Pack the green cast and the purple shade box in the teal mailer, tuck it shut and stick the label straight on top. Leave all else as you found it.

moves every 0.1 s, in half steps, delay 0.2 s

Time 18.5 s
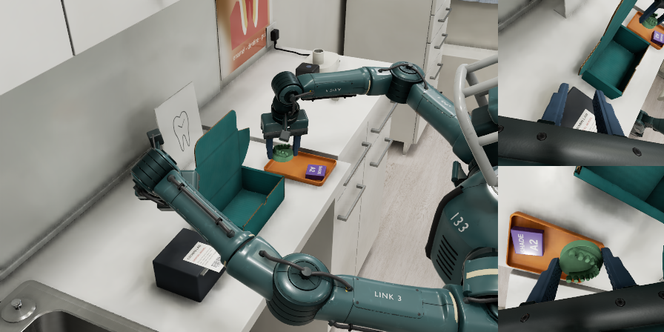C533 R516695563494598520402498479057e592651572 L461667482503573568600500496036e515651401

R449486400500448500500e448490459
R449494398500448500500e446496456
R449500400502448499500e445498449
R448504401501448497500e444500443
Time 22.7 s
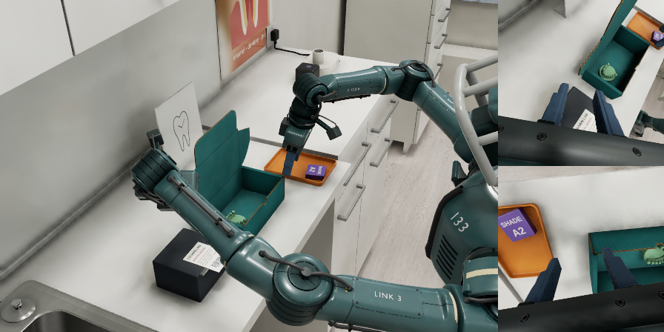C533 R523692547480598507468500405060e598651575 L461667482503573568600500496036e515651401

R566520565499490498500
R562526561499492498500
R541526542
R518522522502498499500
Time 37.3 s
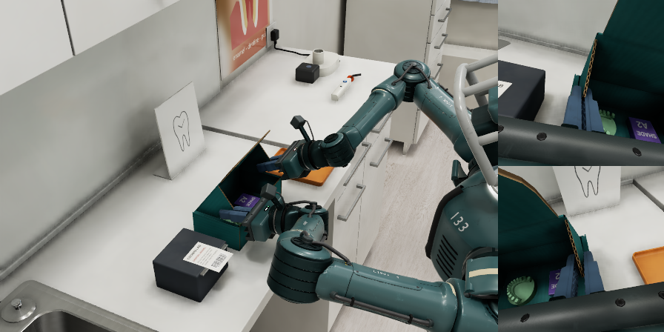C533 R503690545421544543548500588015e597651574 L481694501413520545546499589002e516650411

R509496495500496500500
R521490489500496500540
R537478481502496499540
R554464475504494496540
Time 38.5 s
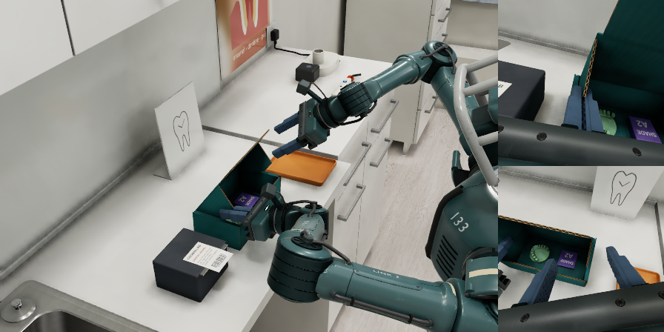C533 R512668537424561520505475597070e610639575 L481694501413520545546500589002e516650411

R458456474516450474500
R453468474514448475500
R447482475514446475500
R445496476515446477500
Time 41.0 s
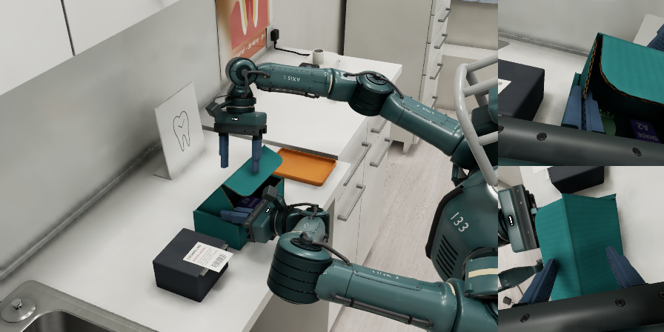C533 R491677520495593464412513545070e566645545 L482694501413519546546499589002e516651411

R493518504
hold
hold
R496506502501500502479
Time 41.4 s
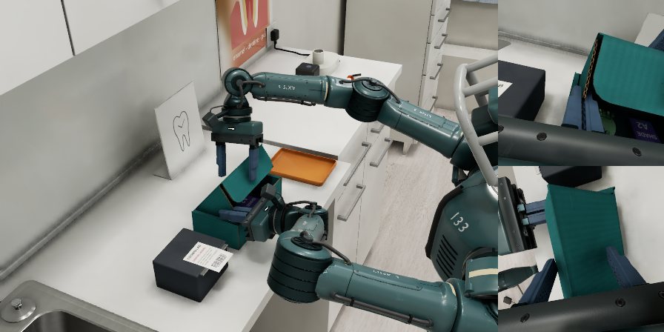C533 R489682521496593464412514545070e565648545 L481694501413520545545500589002e516650411

hold
R498504501
hold
hold
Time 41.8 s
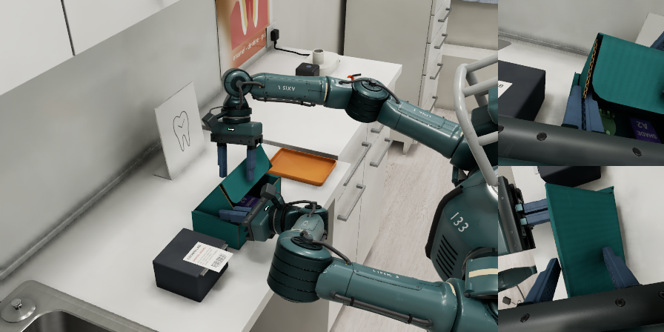C533 R489683521496593464412513545056e565648544 L481694501413520545545500589002e516650411

hold
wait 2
L497500499501500502514
hold
hold
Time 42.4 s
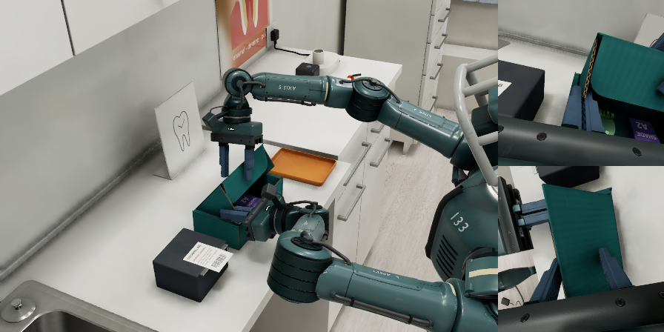C533 R489683521495593464412513545051e565648545 L481694501413520545546499589002e516650411

hold
L509500495
L523496488
L539492480
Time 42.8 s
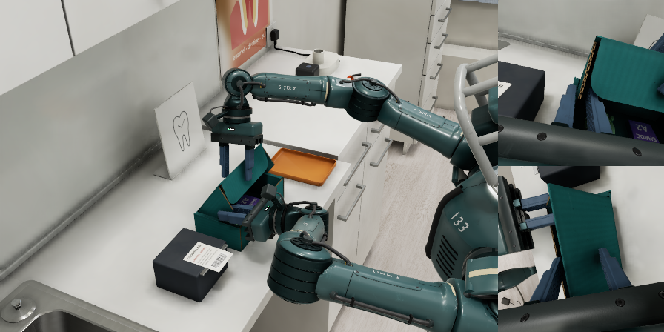C533 R489682521495593464412513545050e565648545 L481693501413519545546499589016e516651411

L555488472e504484494
R502506499503500505500 L547480469493500499508e507470487
R505510497506500512500 L522472473482502500500e509460478
R509520495512500519500e539490550 L495468464472508503500e512450453
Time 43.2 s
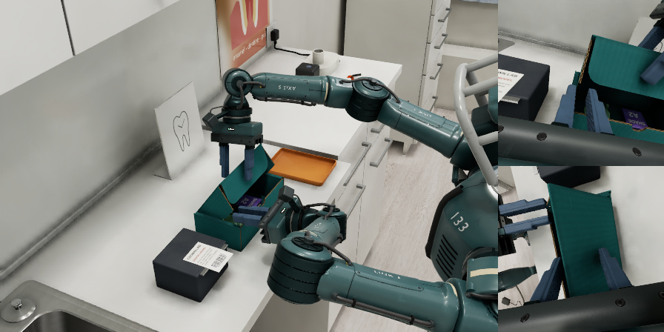C533 R489683521495593464412512545050e565648545 L491691496413519545546500589016e516649409

R514530493515502526500 L479464446462518508500e518440419
R523538488513504525517 L468470431459530516500e523450385
R528542484507502514500 L460486421462540522500e526480361
R524538486498502496500 L458504421468546525500e523530345
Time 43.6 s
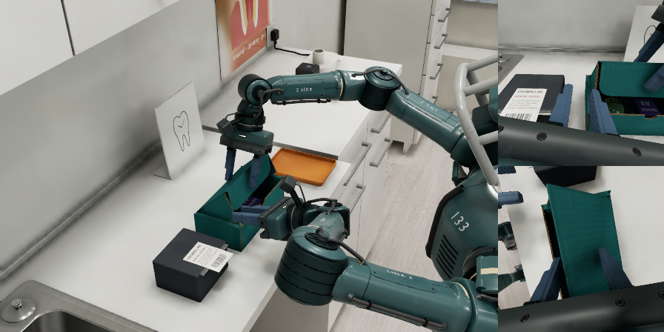C533 R492686520478594473412493547051e573646555 L490684486417526549554522581024e519638398

R514534493489502479500 L454516422476550528500e526572343
R511538495486500467500 L462522429478544531500e533574371
R504534498486500471500 L479516437479536538500e538556402
R502520499491500482500 L496506453483524538500
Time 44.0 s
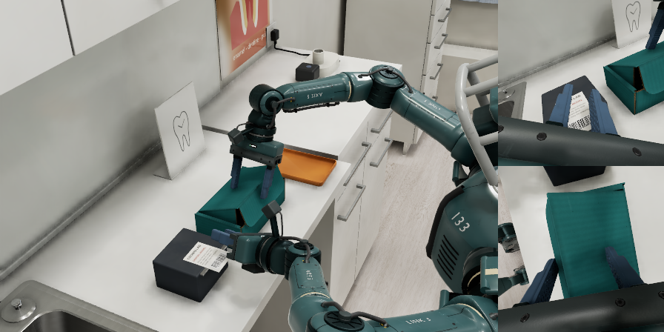C533 R496692517482594471412498548067e577647559 L481685469432523570570550551024e524642366

R501520502495500489500 L503502471488514529500
R501522502 L505500488493506517500
hold
hold
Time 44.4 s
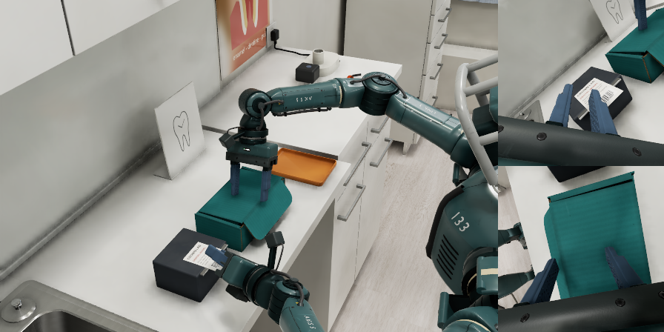C533 R496693517490593465413509548067e573650556 L481686461440516578562571533024e531652350

L497500504500500500500
hold
R503510501501500497503 L501500506503498496496
R503490501504500503500 L506500512507494492500
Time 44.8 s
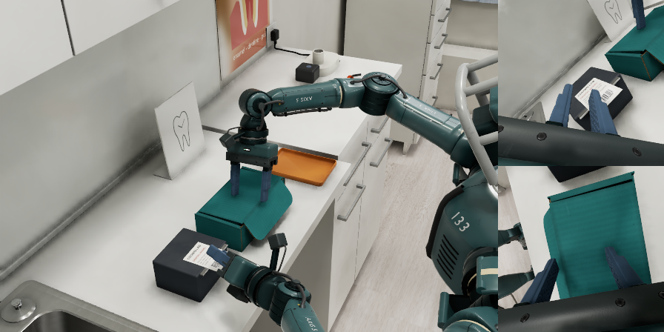C533 R496694517490593465413508548067e573650556 L481686461440515578561573533024e531652350

R504470503504500507500 L520500526515488486500
R505456506505502509500 L533498539522478478500
R505454506507502510500 L546498551529472469500e456490574
R500456504507500510500 L553498556534468465500e451492594
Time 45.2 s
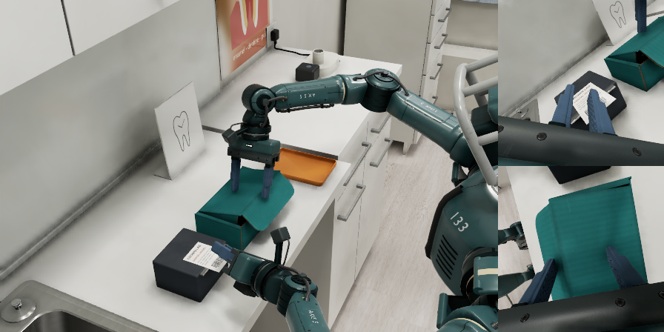C533 R497689517486594468412504548070e574648557 L484686465435514575564564543020e529652352

R495456503505500511500 L557498559535466462500e451502612
R493456504506500512500 L559500560535466462500e456510621
R492458506506500512500 L554500558534468465500e467516622
R488456506505500511500 L548500554532470466500e480518615
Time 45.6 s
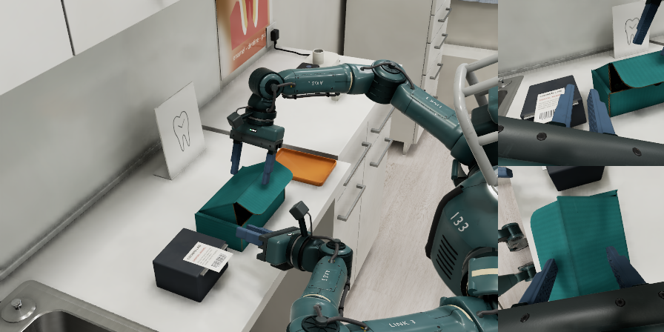C533 R496680518479594473413494549070e577643558 L495685477423517561563533571020e519651372

R486460507505500511500 L532502546527474473500
R489470505506500508500 L514504533516484483500
R491480505504500504500 L501504520509492491500
hold
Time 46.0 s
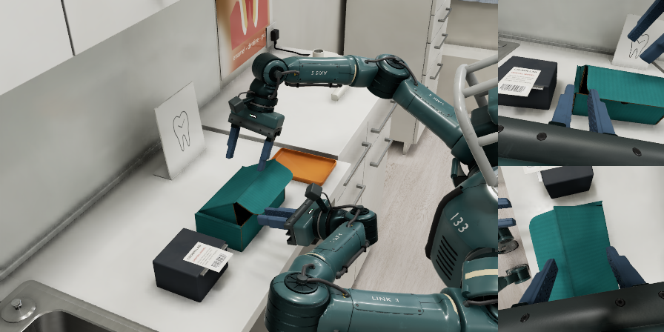C533 R494671520471593477414485548070e578639557 L504685488416523549550503586020e514655396

hold
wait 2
R500500500 L500500500
R500498500501500502500 L502510499
L504530494502502504500
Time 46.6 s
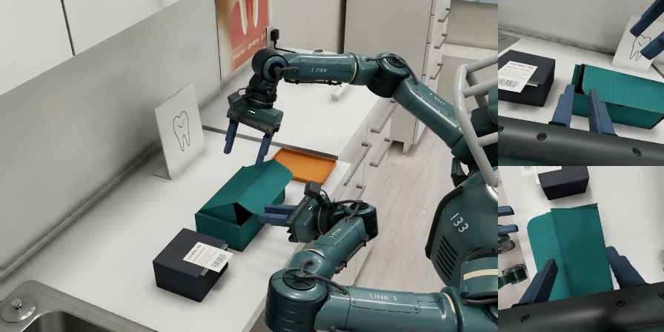C533 R493669520470593478414483548070e578638556 L504686489415524547549499587020e514657400

R498496501502500504500 L501542497
R498494501503500505500 L496540504e499520512
R498492501504500507500 L488530515e500512513
R496492502504500507500e507492501 L478518522e498508514
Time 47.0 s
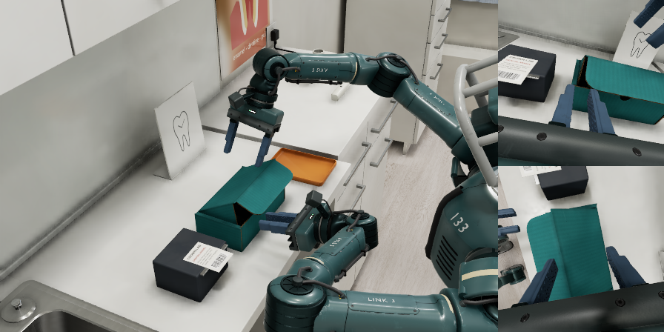C533 R493669520468592479414481548070e578638556 L504691489415523548549499587020e514661400

R496492500503500505500 L471504523e501502511
R497490499503500505500 L471492522e501494506
R498494501503502505500 L478482518
R498494501 L486464512
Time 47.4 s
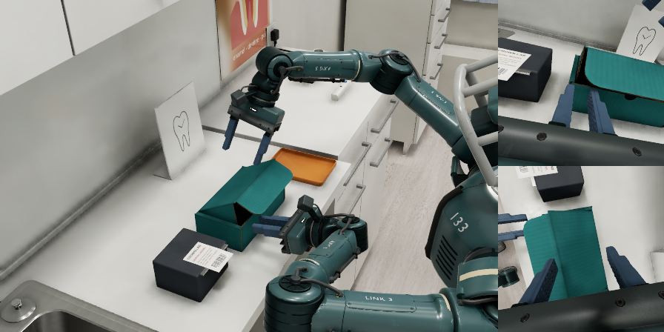C533 R492667520464591481415476547070e580636557 L499695493415523548549499587020e514662403

R500496500501500502500 L490452507
L489450505
L486454507e504472500
L482458509e504470500
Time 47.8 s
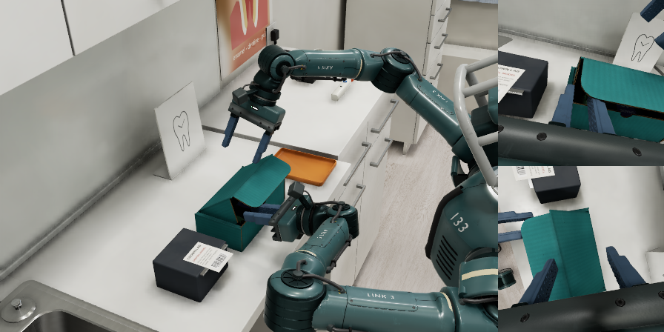C533 R492666520461591483416473548070e580636557 L496688496415523548549500587020e514659403

L480466510
L480472510
L486482507
L493490504
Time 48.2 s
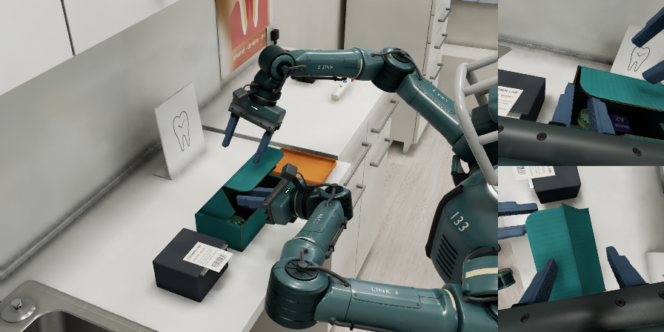C533 R492666520461591483416473547070e581635557 L492679498415523548549500587020e515653402

L498508496
L502526490
L504542489
L504550489e496524497
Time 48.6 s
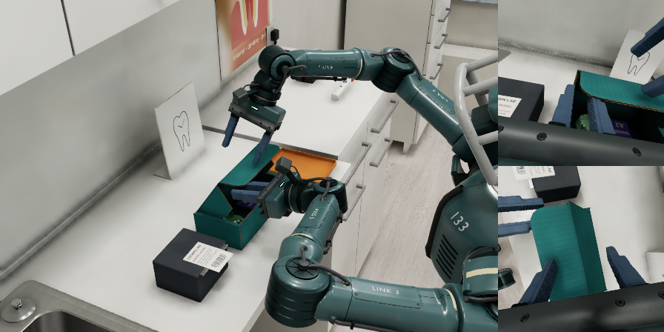C533 R492666520461591483416473547070e581635557 L490677499415523548549500587020e515653402

L501548493e497518499
L496540497
L496524500
L498510501
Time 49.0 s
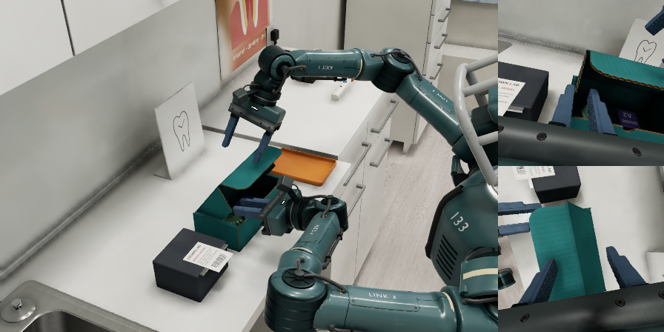C533 R492666520461591483416473547070e581636557 L490687496415523548549499587020e514658401

hold
hold
L500500500
L495502503
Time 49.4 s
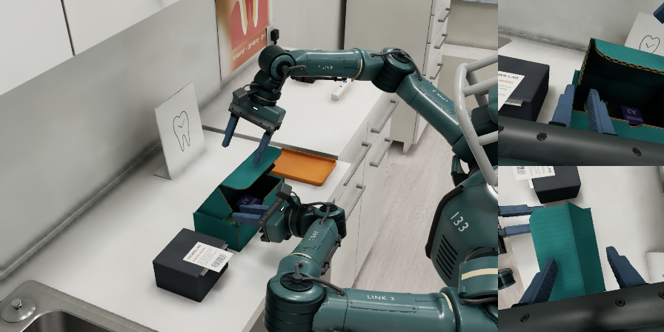C533 R492666520461591483416473547070e581636557 L490690496415523548549499587020e514660401

L485506505499502503500
L474510511500504504500
L465512515503504505500
L464510518503504505500
L471508517e501500511
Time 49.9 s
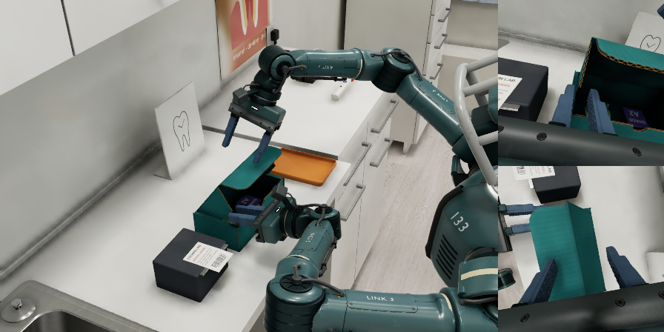C533 R492666520461591483416473547070e581636557 L487692498416521549551500586020e514661401

L480504510e501494506
L491500505e500498500
Le500500500
hold
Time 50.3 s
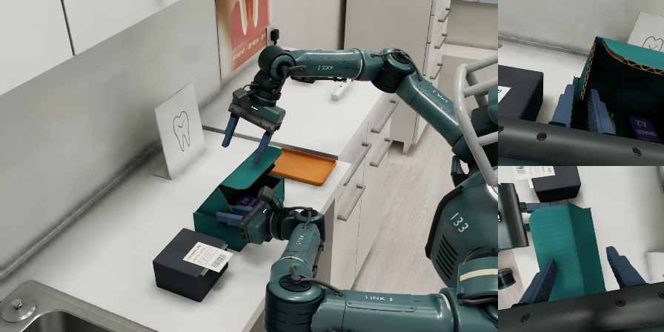C533 R492666520461591483416473547070e581636557 L480693501416519551552501585020e514662403

L500500500500500500480
hold
hold
hold
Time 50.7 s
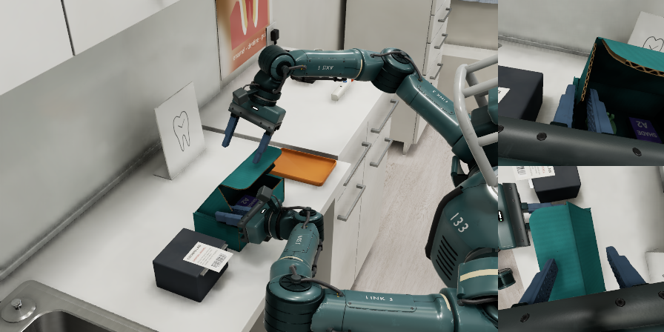C533 R492666520461591483416473547070e580636557 L480693501416519551552501585013e514662403

hold
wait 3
R504510498498500496500
R504520496495502491500
R506528495489502483500
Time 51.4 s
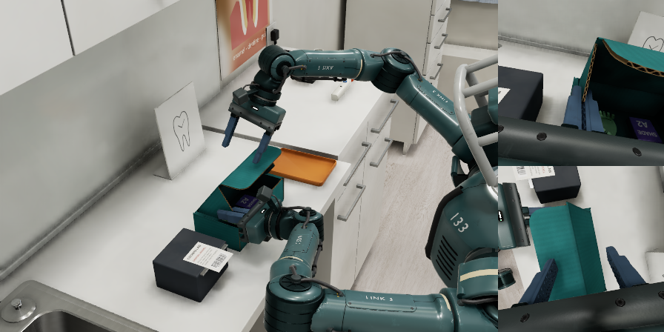C533 R492666520461591483416473547070e580636557 L480693501416519551552501585002e514662403

R506532495486500476500
R505532497484500472500
R503532496484500472500
R500534500485500474500
